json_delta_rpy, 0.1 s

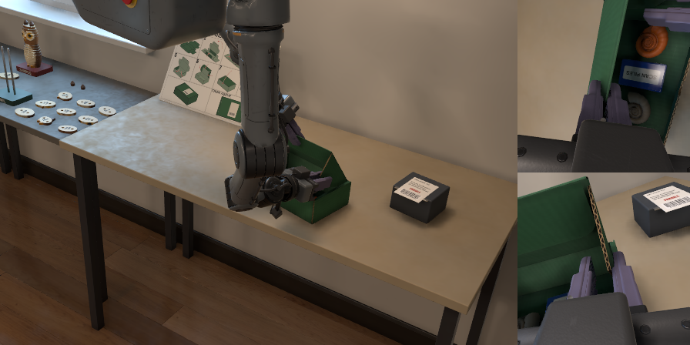R 428 -161 112, 98 -9 -18, -10 -99 -6, 22. L 453 -43 179, 45 -35 -82, -87 1 -49, 8. Base. Camera -789 -1024 973, 65 58 -50, 69 -72 5

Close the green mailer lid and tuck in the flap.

{"right": {"position": {"x": -9.2, "y": -4.7, "z": 4.5}, "rotation": {"roll": 0.1, "pitch": 2.8, "yaw": 2.0}}, "left": {"grip": 0.07}}
